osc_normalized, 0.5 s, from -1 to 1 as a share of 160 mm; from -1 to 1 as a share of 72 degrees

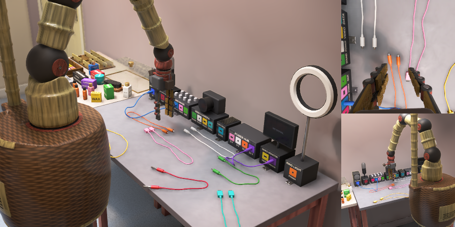R 570 113 890, 0 0 -100, -100 -5 0, 50. Base. Camera -467 -1245 1697, 56 71 -43, 78 -62 0

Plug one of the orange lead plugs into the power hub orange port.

[-0.010, 0.005, -0.010, 0.000, 0.000, 0.000, 0.70, 0.000, 0.000, 0.000]
